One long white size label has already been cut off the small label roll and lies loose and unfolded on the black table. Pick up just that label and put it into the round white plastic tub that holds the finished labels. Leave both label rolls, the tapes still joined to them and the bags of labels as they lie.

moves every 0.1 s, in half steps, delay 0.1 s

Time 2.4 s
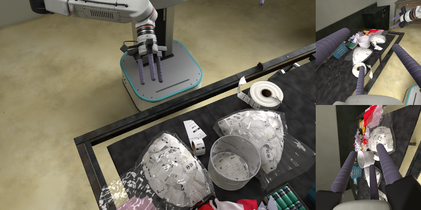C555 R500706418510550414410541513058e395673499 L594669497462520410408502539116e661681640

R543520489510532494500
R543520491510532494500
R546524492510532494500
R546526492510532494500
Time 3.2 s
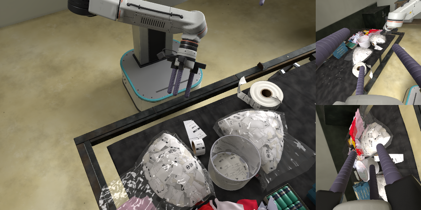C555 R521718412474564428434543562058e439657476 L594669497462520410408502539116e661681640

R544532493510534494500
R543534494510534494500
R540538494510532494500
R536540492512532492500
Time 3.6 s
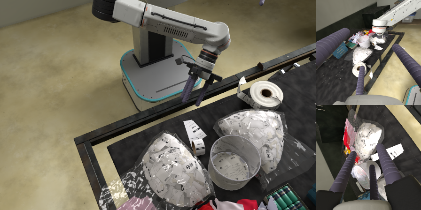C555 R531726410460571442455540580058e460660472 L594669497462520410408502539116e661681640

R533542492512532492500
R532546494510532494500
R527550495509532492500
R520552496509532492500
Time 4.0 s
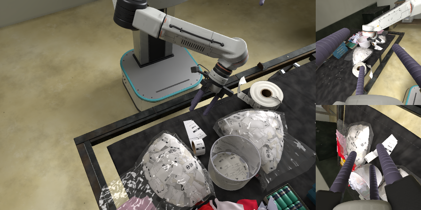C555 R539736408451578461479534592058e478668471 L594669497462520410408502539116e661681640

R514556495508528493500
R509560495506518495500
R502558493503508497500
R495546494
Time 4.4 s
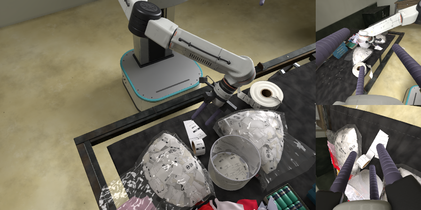C555 R542749407448582475498528596058e490678472 L594669497462520410408502539116e661681640

R495528497
R496510498
hold
hold
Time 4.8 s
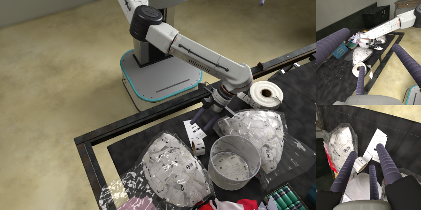C555 R542755406448582475498529596058e491683472 L594669497462520410408502539116e661681640

hold
hold
hold
R494496502
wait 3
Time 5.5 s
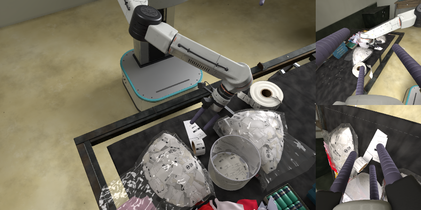C555 R541755406448582474498529596058e491683472 L594669497462520410408502539116e661681640

R494510500500502500500
R489520496
R489528496502502499500
R489530496500504497500
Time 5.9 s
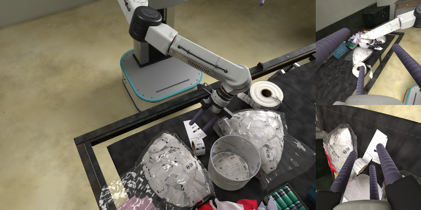C555 R540757406448582475499529596058e491685472 L594669497462520410408502539116e661681640

R492530499
R494526500
R497522500
R498518501
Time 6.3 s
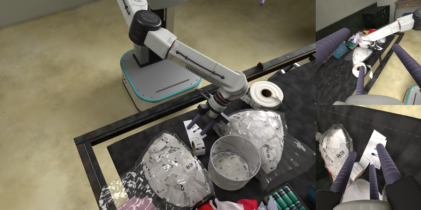C555 R539764405448582476501528596058e490689471 L594669497462520410408502539116e661681640

R498508501
hold
hold
hold
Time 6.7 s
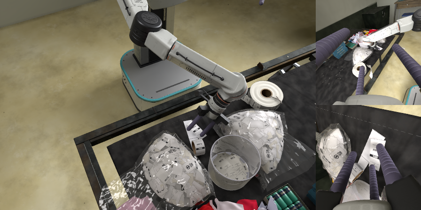C555 R539766405448582476501529596058e491690472 L594669498462520410408502539116e661681640

R501510504500500500490
R505512506500500500490
R508514506500500500490
R509516508500500500490
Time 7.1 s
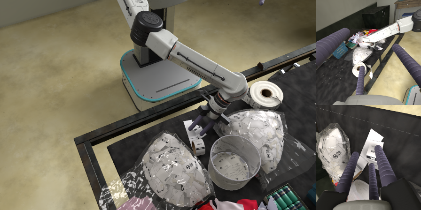C555 R540766405448582476501529596047e492690472 L594669498462520410408502539116e661681640

R507518508502500499490
R502518506502500499490
R500516506502500499490
R498514504502500499490
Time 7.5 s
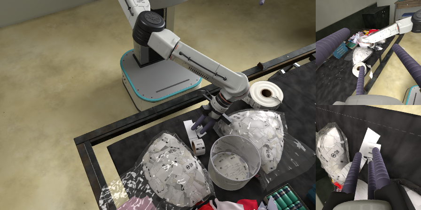C555 R542767406448582476501529596028e494691472 L594669498462520410408502539116e661681640

R497512503502500499490
R497512503500500500490 L497498500
R494510502500500500492
R494508502502500499494
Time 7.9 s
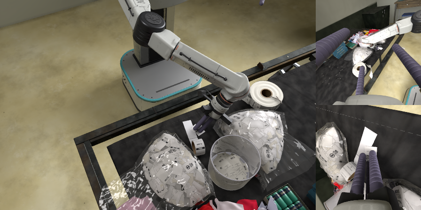C555 R542767406448582476501529596009e494691473 L594669497462520410408502539116e661681640

R496508501502500499495
R494508502500500500495
R494508502
R496508501503500500500
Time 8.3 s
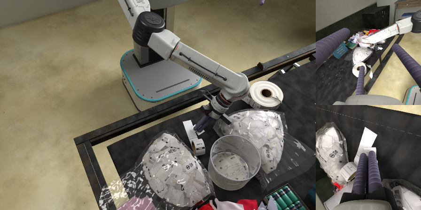C555 R542767406448582475501530596008e494691472 L594669497462520410408502539116e661681640

R494506502
R494494502
R496480501500498500500
R499460498500492500500
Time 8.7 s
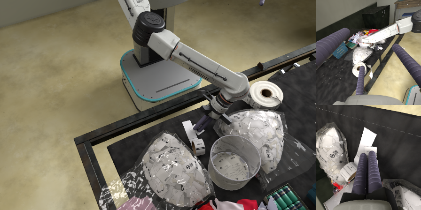C555 R542767406448582476501528596008e493691472 L594669497462520410408502539116e661681640

R500446497500484500500
R501444492497476500500
R505446488497468500500
R505446485498464501500
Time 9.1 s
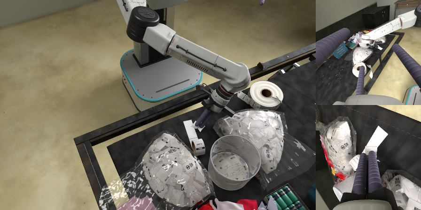C555 R543756405452582468487530595008e488684471 L594669498462520410408502539116e661681640

R507444483498464501500
R511446482497464500500
R511448479497464500500
R513450475498466501500
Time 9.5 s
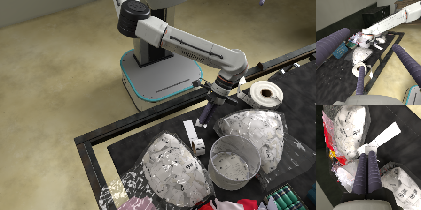C555 R545744401463581454460531586008e481676470 L594669497462520410408502539116e661681640

R516450473500466500500
R516454473497464500500
R518454469497464500500
R521456466497464500500
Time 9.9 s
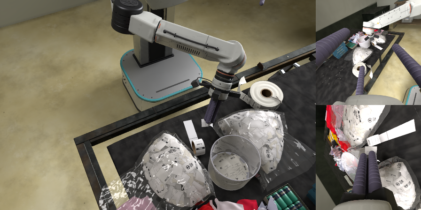C555 R549733394476580445438531572008e475672470 L594669497462520410408502539116e661681640

R522462465497464500500
R525466462497462500500
R524470458497464500500
R526476456499464498500
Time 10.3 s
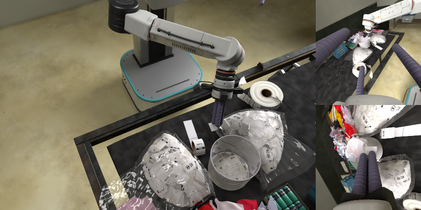C555 R555725385492579439420532552008e472671469 L594669497462520410408502539116e661681640

R527482455497464500500
R529488454496464498500
R530494455496464498500
R528504457497464500500
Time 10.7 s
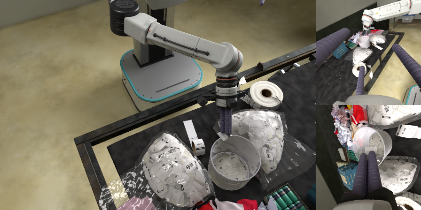C555 R561722375509578439409532528008e473674469 L594669497462520410408502539116e661681640

R528508457497464500500
R525514462496468498500
R519514470496472498500
R514514480499478498500
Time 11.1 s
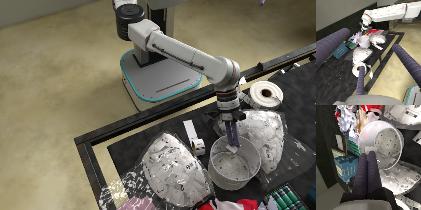C555 R567725365524577441405532503008e478679469 L594669497462520410408502539116e661681640

R508510488499486498500
R503506495499492498500
R500500500500498500500
hold
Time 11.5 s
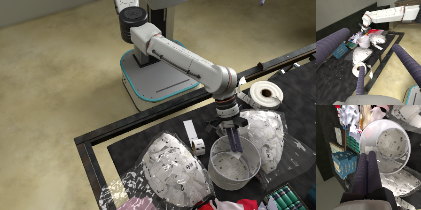C555 R569727362530577444406532493008e481683469 L594669497462520410408502539116e661681640

hold
R499520493
R502546485
R505566485
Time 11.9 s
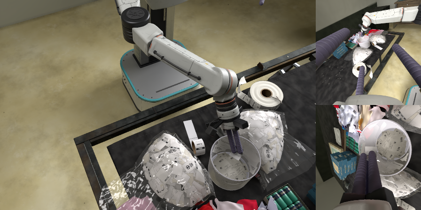C555 R570730361530577444405532494008e483683470 L594669498462520410408502539116e661681640

R504572486
R501566492
R499552496
R499534498
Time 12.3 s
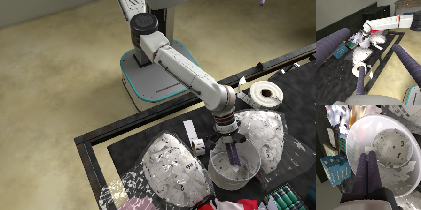C555 R571745358530577444405532494008e490691471 L595669497462520410408502539116e661681640

R497522500
R497510503499500498500
hold
hold
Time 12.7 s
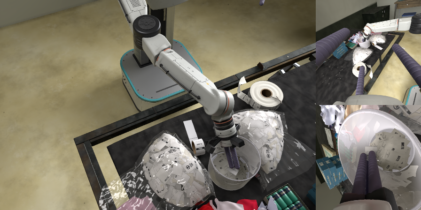C555 R571750357530577443406532494008e492695472 L595669497462520410408502539116e661681640

hold
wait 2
R497496505
hold
hold
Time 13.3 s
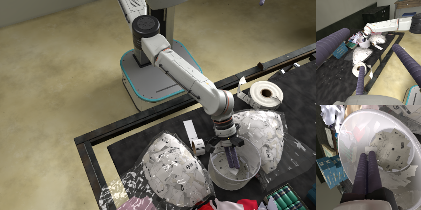C555 R571750358530577443406532493008e491695472 L594669497462520410408502539116e661681640

R495498504
hold
hold
R497498503500500500540
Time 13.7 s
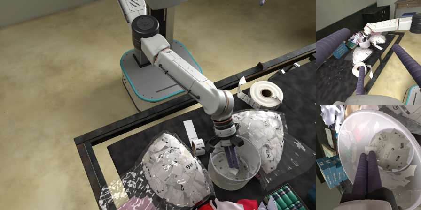C555 R571750358530577443406532493008e491695472 L594669497462520410408502539116e661681640

R497498503500500500540
R498498504500500500540
R497496505500500500529
R495496504
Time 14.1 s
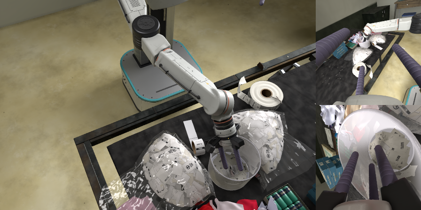C555 R571750358530577443406532493048e491695472 L594669497462520410408502539116e661681640

hold
R497486505
R495462507
R492434509
